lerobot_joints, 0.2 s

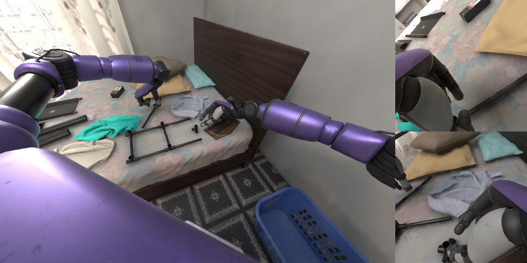R joints 96 9 -96 71 100 -25 41, 840 272 82, -38 63 -68, 88 47 -5, 12, tips 26 54 218, 31 108 219, 7 76 130, -17 70 116, -37 68 104. L joints 112 50 -112 74 69 -96 131, 865 726 54, 0 0 -100, 26 -97 0, 12, tips 29 -55 196, 30 -109 198, 11 -76 130, -17 -70 116, -37 -68 104. Torso joints 144. Camera 219 33 671, 63 29 -72, 41 -91 -1
{"right_j1.pos": 96.3, "right_j2.pos": 8.5, "right_j3.pos": -96.5, "right_j4.pos": 71.0, "right_j5.pos": 100.3, "right_j6.pos": -25.2, "right_j7.pos": 41.0, "right_grip.pos": 7, "right_thumb_x.pos": 26.5, "right_thumb_y.pos": 54.3, "right_thumb_z.pos": 217.9, "right_index_x.pos": 31.4, "right_index_y.pos": 107.8, "right_index_z.pos": 219.0, "right_middle_x.pos": 6.9, "right_middle_y.pos": 76.5, "right_middle_z.pos": 130.3, "right_ring_x.pos": -17.0, "right_ring_y.pos": 70.3, "right_ring_z.pos": 115.7, "right_little_x.pos": -37.4, "right_little_y.pos": 68.2, "right_little_z.pos": 104.3, "left_j1.pos": 112.0, "left_j2.pos": 49.6, "left_j3.pos": -112.1, "left_j4.pos": 74.4, "left_j5.pos": 69.3, "left_j6.pos": -96.4, "left_j7.pos": 130.9, "left_grip.pos": 7, "left_thumb_x.pos": 29.1, "left_thumb_y.pos": -55.0, "left_thumb_z.pos": 195.8, "left_index_x.pos": 30.1, "left_index_y.pos": -109.4, "left_index_z.pos": 198.4, "left_middle_x.pos": 10.9, "left_middle_y.pos": -76.4, "left_middle_z.pos": 129.8, "left_ring_x.pos": -17.2, "left_ring_y.pos": -70.3, "left_ring_z.pos": 116.0, "left_little_x.pos": -37.0, "left_little_y.pos": -68.4, "left_little_z.pos": 104.1, "t1.pos": 143.8}

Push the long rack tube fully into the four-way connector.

{"right_j1.pos": 96.3, "right_j2.pos": 8.6, "right_j3.pos": -96.6, "right_j4.pos": 71.1, "right_j5.pos": 100.2, "right_j6.pos": -25.0, "right_j7.pos": 41.1, "right_grip.pos": 7, "right_thumb_x.pos": 25.8, "right_thumb_y.pos": 54.2, "right_thumb_z.pos": 217.5, "right_index_x.pos": 32.0, "right_index_y.pos": 109.8, "right_index_z.pos": 219.7, "right_middle_x.pos": 5.4, "right_middle_y.pos": 76.2, "right_middle_z.pos": 130.0, "right_ring_x.pos": -17.1, "right_ring_y.pos": 70.3, "right_ring_z.pos": 115.9, "right_little_x.pos": -36.9, "right_little_y.pos": 68.1, "right_little_z.pos": 104.8, "left_j1.pos": 112.0, "left_j2.pos": 49.6, "left_j3.pos": -112.1, "left_j4.pos": 74.3, "left_j5.pos": 69.3, "left_j6.pos": -96.4, "left_j7.pos": 130.9, "left_grip.pos": 7, "left_thumb_x.pos": 29.0, "left_thumb_y.pos": -55.2, "left_thumb_z.pos": 195.8, "left_index_x.pos": 29.8, "left_index_y.pos": -109.2, "left_index_z.pos": 198.4, "left_middle_x.pos": 10.8, "left_middle_y.pos": -76.6, "left_middle_z.pos": 130.2, "left_ring_x.pos": -17.3, "left_ring_y.pos": -70.2, "left_ring_z.pos": 116.5, "left_little_x.pos": -37.2, "left_little_y.pos": -67.6, "left_little_z.pos": 104.4, "t1.pos": 143.8}
